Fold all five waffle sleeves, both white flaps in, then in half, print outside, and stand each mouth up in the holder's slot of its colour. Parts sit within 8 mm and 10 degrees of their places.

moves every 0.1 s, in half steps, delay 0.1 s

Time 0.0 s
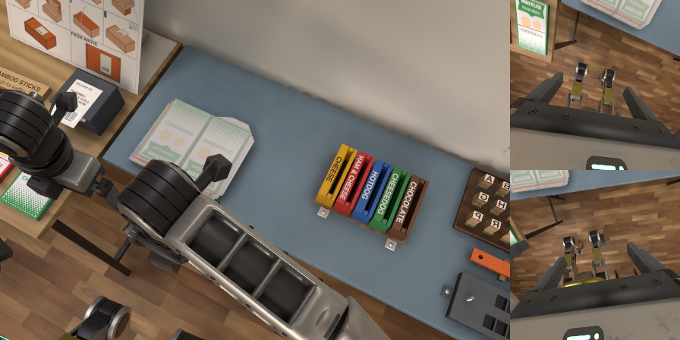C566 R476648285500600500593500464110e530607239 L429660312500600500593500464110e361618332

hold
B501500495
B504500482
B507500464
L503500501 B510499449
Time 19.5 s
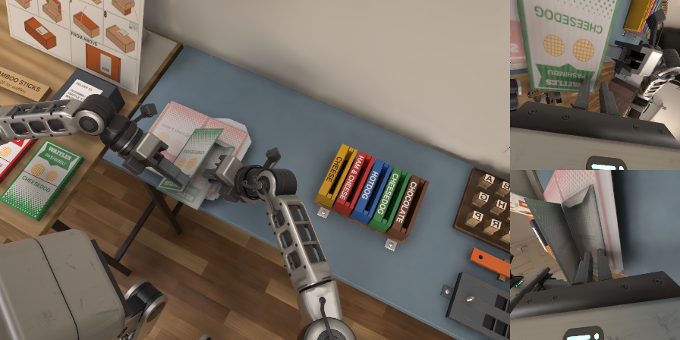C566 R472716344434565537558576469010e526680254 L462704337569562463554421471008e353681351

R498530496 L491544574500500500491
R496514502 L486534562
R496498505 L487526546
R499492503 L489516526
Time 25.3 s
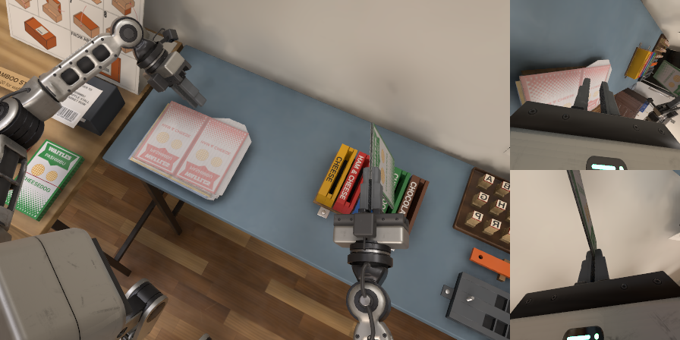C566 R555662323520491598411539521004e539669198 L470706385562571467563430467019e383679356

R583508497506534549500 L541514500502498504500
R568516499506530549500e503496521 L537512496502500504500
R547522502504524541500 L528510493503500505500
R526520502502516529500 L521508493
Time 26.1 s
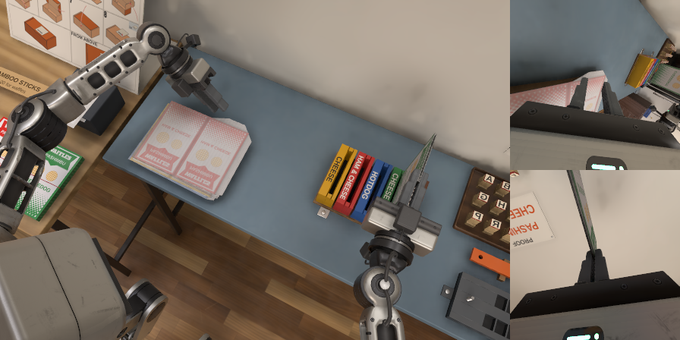C566 R571666323546500589411500546004e540667202 L479709384559575469566433465027e392678355

hold
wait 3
R498498496
hold
hold
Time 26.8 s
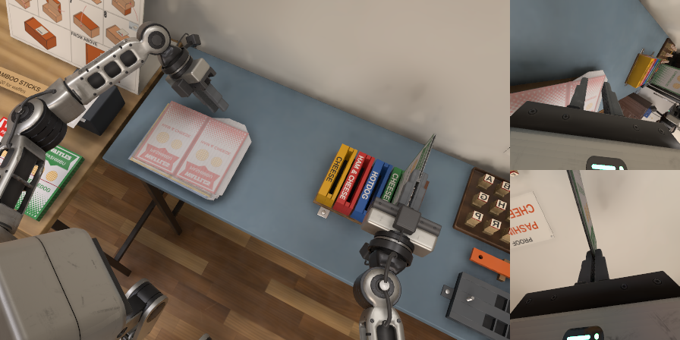C566 R570666323546500589411500546004e540667202 L479709384559575469566433465027e392678355

hold
R501508497502500499500
R500518496504500498500
R499528498504500498500
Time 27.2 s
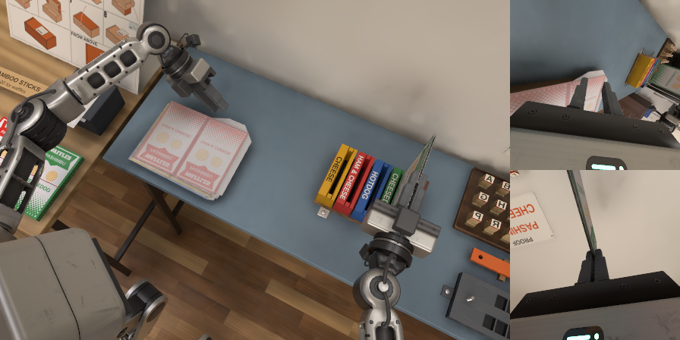C566 R571668322546499589411500546004e540669201 L479709384559575469566433465027e392678355

R498534501
R500542500
R500546500
R500542500
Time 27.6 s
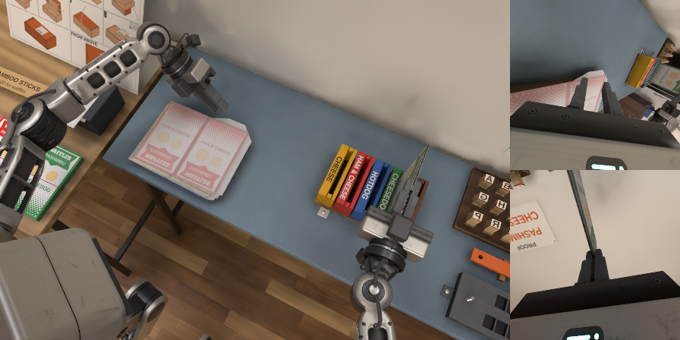C566 R570676322546498589411500546004e540674201 L479709384559575469566433465027e392678355

R500534500
R500520500
R500510500500500500518
hold
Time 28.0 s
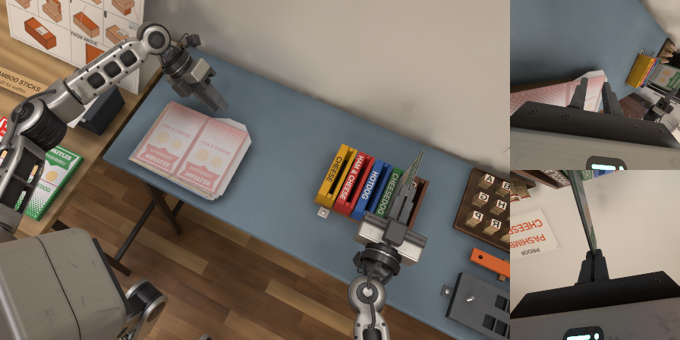C566 R570681322546498589411500546009e540677202 L479709384559575469566433465027e392678355

hold
hold
hold
hold
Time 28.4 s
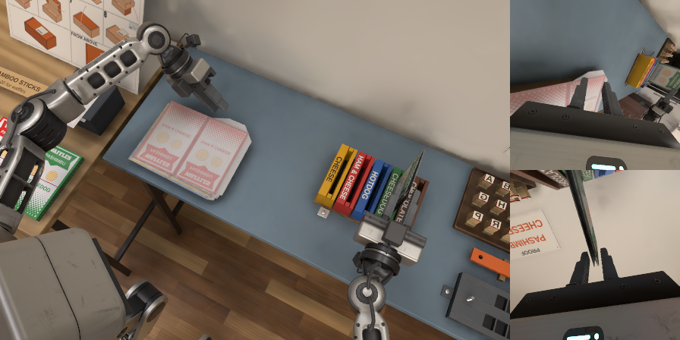C566 R570681322546498589411500546022e540677202 L479709384559575469566433465027e392678355

hold
hold
R497478495
R492456490
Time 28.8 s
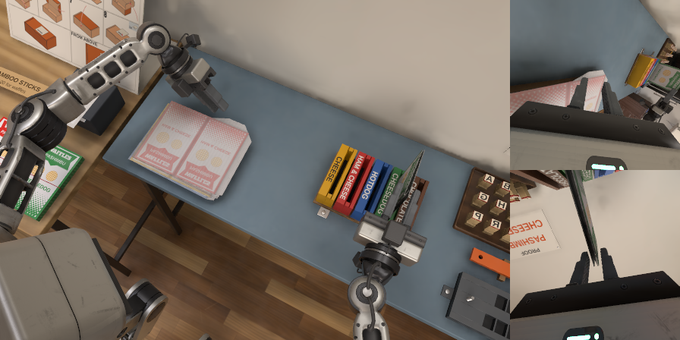C566 R570680322546498589411500546022e540676201 L479709384559575469566433465027e392678355

R484442491501494490500 L500500500
R474440494501486477500
R446444505499474466500
R419452515497466458500
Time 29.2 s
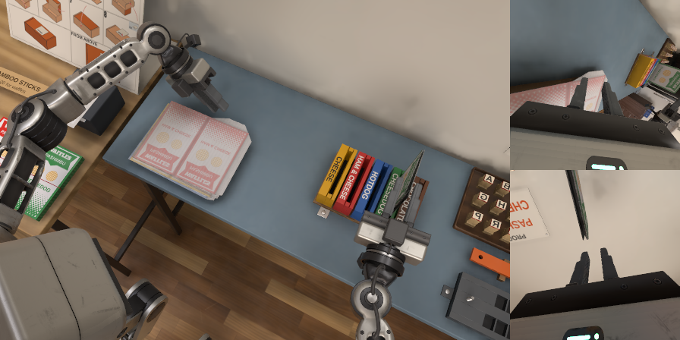C566 R563668321535492593408514536022e539673198 L479709384559575469566433465027e392678355

R402472525495462457500
R392492532490460457503
R388510537488458458500
R387520535489458460500
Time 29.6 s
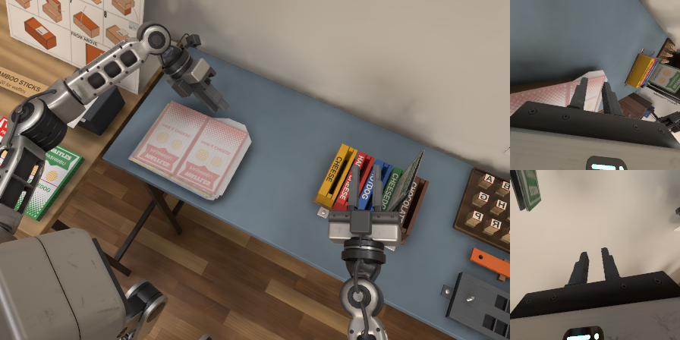C566 R541665328504492600411545507025e540672201 L479709384559575469566433465027e392678355

R390530536490460462500
R390534536492460461500
R392538537491458459500
R396542535493458458500
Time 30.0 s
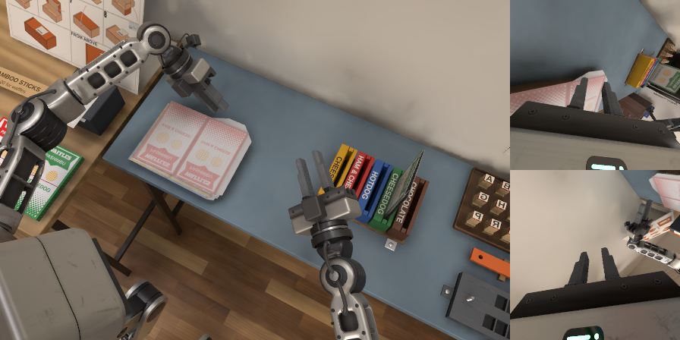C566 R517672336473502596430568478025e540673211 L479710384559575469566433465027e392678355

R399546533494458460500
R403550531494458460500
R406552529496460459500
R413554528497460458500
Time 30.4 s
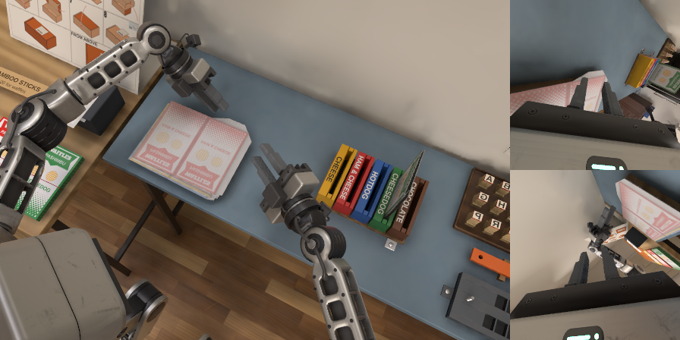C566 R496682343448519583464584459025e539675226 L479709384559575469566433465027e392678355

R419554527497458458500e478496576
R424554524497458458500e474490576
R433556519499460457500
R441556517500460459500
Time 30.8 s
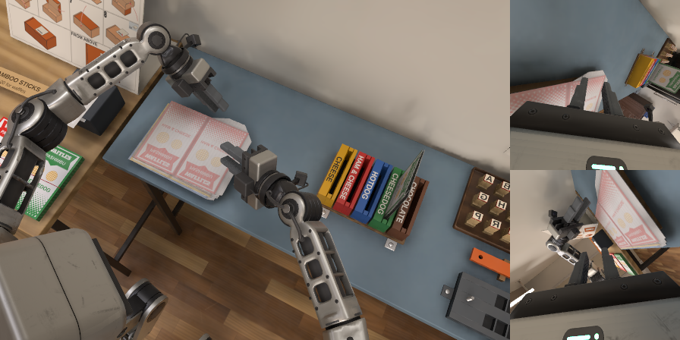C566 R479695348434539564506588452025e533675243 L479710384559575469566433465027e392679355

R449554515498460460500
R457556513497460458500
R468554508496460456500 L501506502500498500500
R477550504496462459500 L502510504
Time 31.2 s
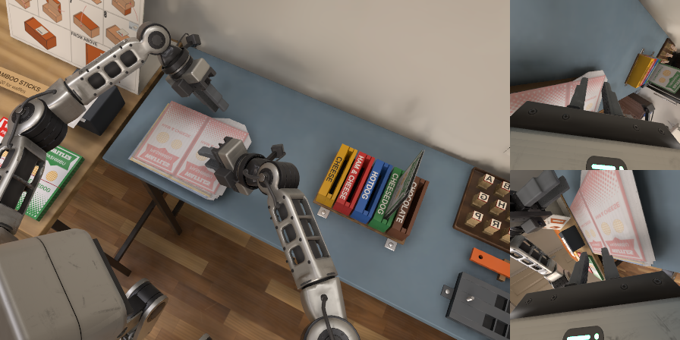C566 R470707351433561542547579459025e524673257 L479710384559575469566433466027e392679355

R488540500497470465500 L503514505
R496528497498478476500 L504518507499498498500
R501524497498488488500 L505520509
R500524500 L505518509500498500500
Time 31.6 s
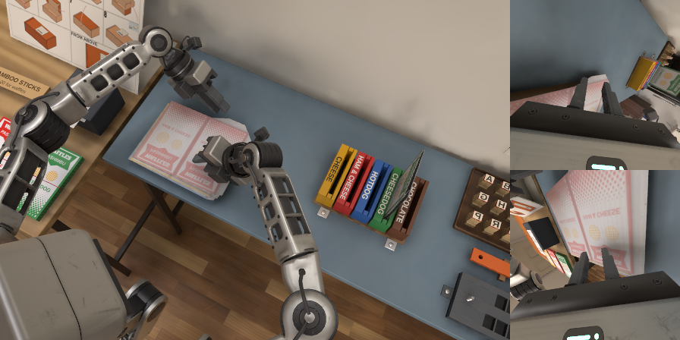C566 R468714350440574529567567468025e518671264 L480714386560574470566433467027e393680355

R501534497 L504514507e505498497
R499540494 L502512504500498500500
R499538494497500499503
R499536494
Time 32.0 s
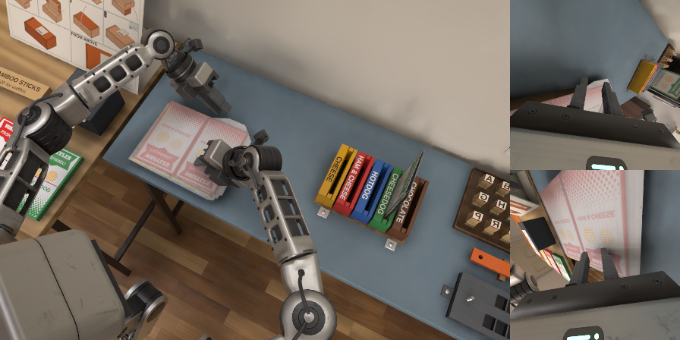C566 R468716350439573531566568469025e519673264 L480716386560574470567433468027e394680355

hold
hold
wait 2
L514516497
L526528493
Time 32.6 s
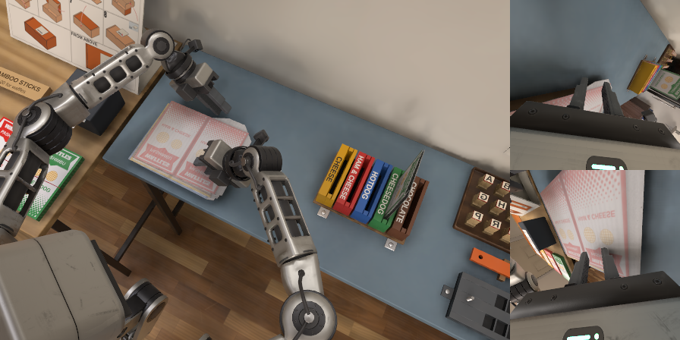C566 R468716350439573531566568469025e519673263 L481717386560574471567433468027e395681355

L526526490
L519512494
L512500498
L504492500
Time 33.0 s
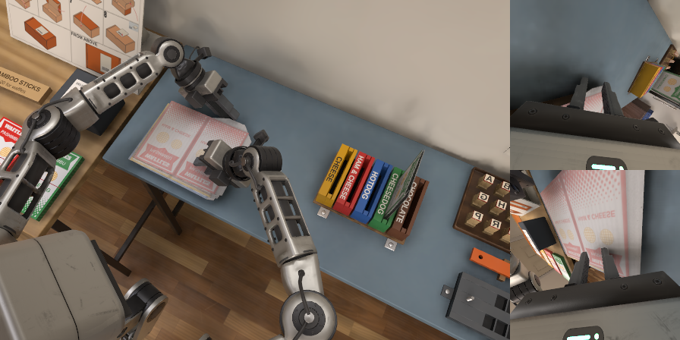C566 R468716350439573531566568469024e519673263 L485720384560574470567433468027e398682354

L504486500
L505482497
L506480494
L503482489
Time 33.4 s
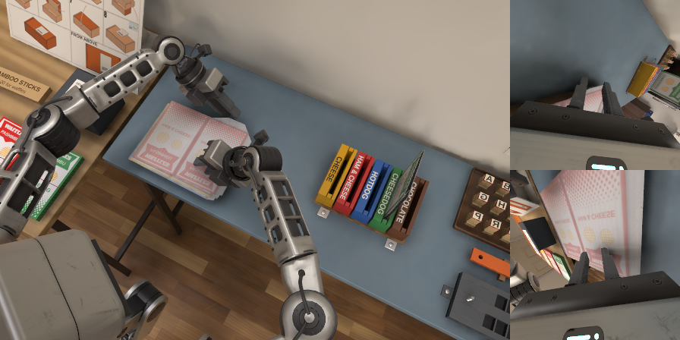C566 R468716350439573531566568469024e519673263 L486716384560575471567433467027e398681354

L502488483
L501492477
L499498473
L494506473
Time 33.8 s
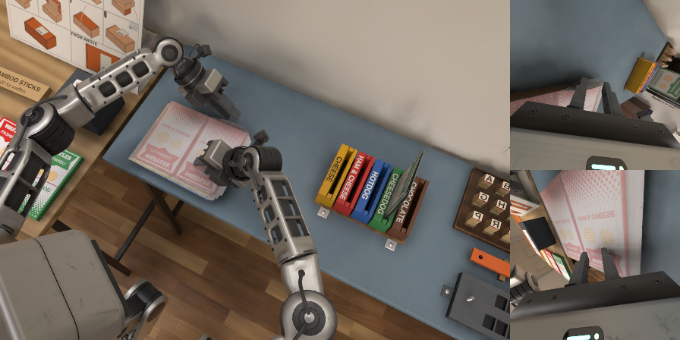C566 R468716350439573531566568469024e519673263 L486714380560574471567433467027e394681355

L494526481
L497544486
L498548492
L498554492e499514498
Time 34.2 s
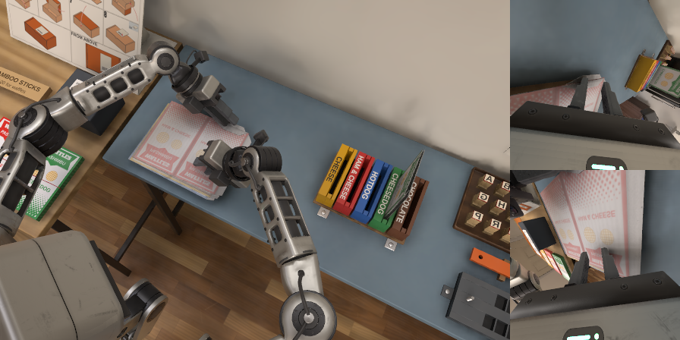C566 R468716350439573531566568469025e519673264 L485715378562573472565432467025e391683355

L498556492
hold
hold
L501526493
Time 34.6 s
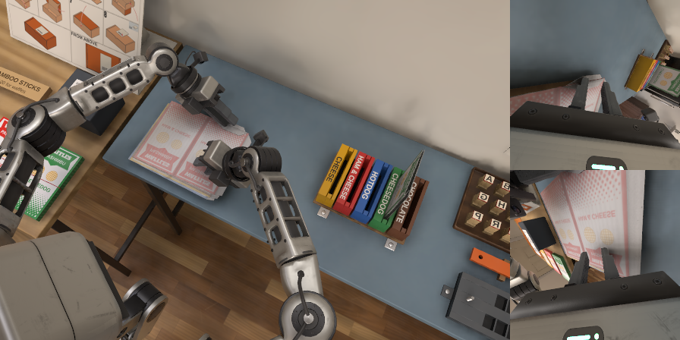C566 R468716350440573531566568469025e519673264 L485716378563572472565431467024e390682355

R500534496 L503500496
R501522497 L504488503
R500510500 L506482511
R500500500496500497500 L509488520
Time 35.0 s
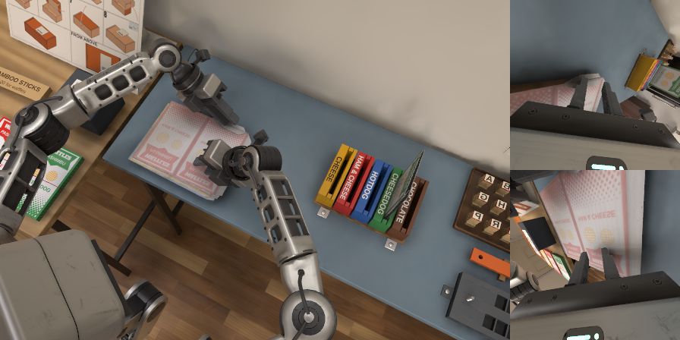C566 R468716350440574530567567468026e518673264 L485713379560574470567433468027e393680355

R500490500 L510500522
R497482495 L504512511
R492476486 L494514501
R495484478501500502500e517486481 L481512483
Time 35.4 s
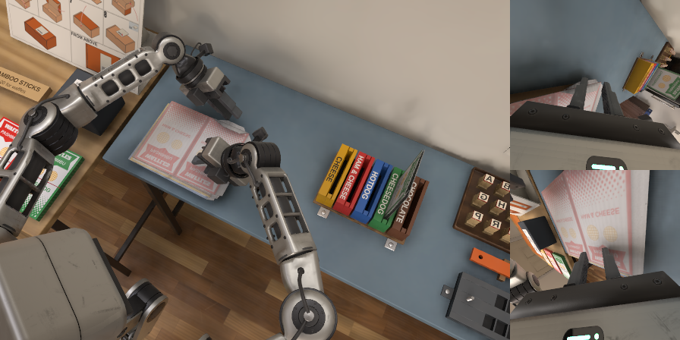C566 R468712349440575529567567467027e519670263 L486714381560574470567433468027e396680354

R499494473502500504500e521488477 L471506468
R500498468502500504500e523496476 L468502463
R500498463500500504500 L470502466
R502498462500500504500 L471500468e454496503
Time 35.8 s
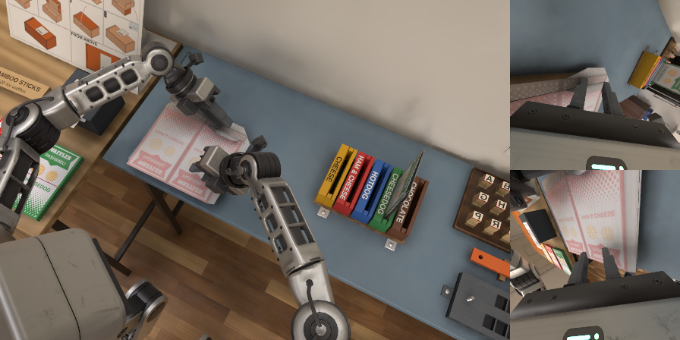C566 R467711342438573530565569468027e524669257 L480715374560574471567433468027e384682356

R504500461502500504500 L473498472
R506502460502500504500 L485488485
R508504461502500504500 L494482494500500500492
R512506464502500504500 L479482482
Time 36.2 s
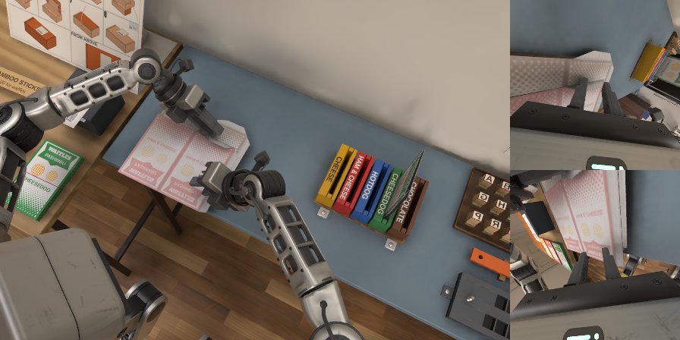C566 R469711334437571531563571469027e530669249 L476713371560574471567433468019e378681356

R515508464500500504500 L458492461500500500494
R516510466500500504500 L447502442
R518510470502500504500 L450510430
R516510475502500504500 L458516432
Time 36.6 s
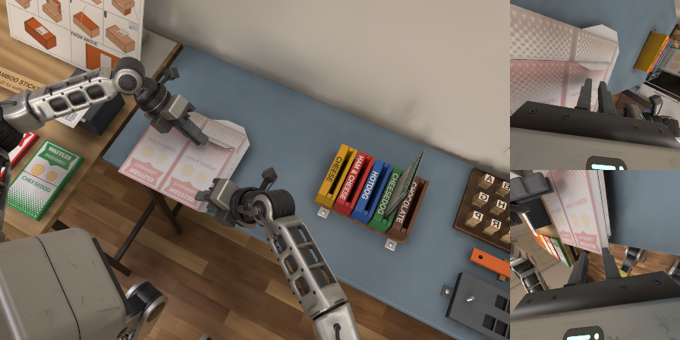C566 R472713327435568532561573470027e534672242 L466712359560574471567433468013e365681354

R514510483 L471518443
R509506491501500502500 L486520467
L495522487
L496532497e499506498
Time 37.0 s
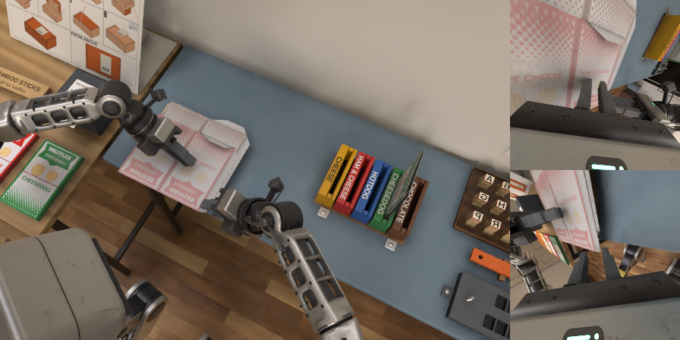C566 R474714324434567533560574470027e535673238 L462716351560574471567433468013e359683353

L496540497e496508497
L496540497499502503500e497504499
L496540497e503506501
Le507512501
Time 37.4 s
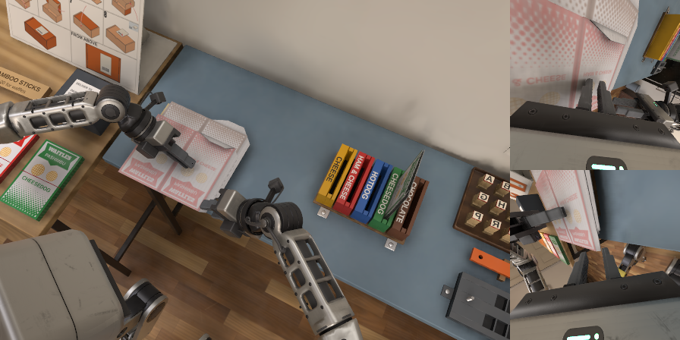C566 R474714324434567533560574470027e535674238 L462717351563572471565431467010e357682352

hold
hold
hold
hold
R502502504
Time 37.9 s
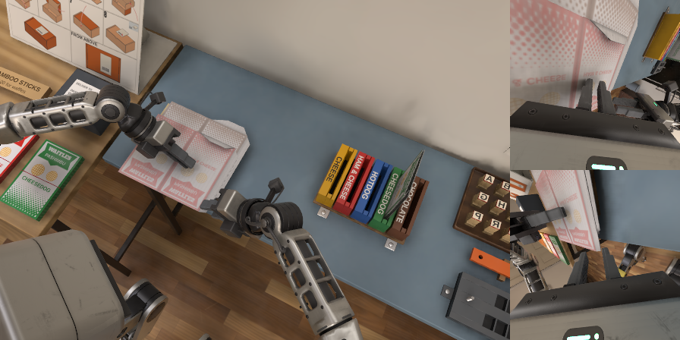C566 R474714324434567533560574470027e535673238 L462717351563572471565431467010e357683352

R503504505
hold
hold
hold
R488516507
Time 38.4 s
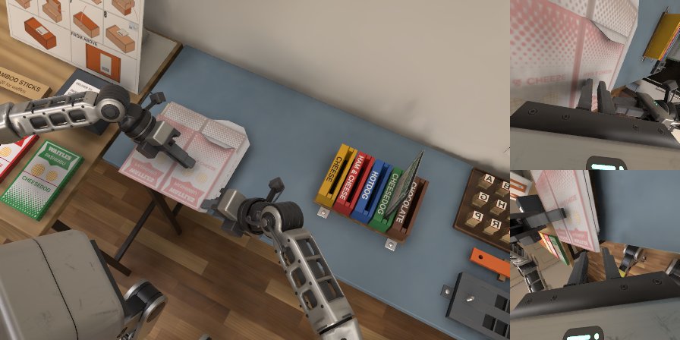C566 R474714324434567533560574470027e535674239 L462717351563572471564431467010e357683352

R476528511500502500500
R475526512
R483512511
R490500508
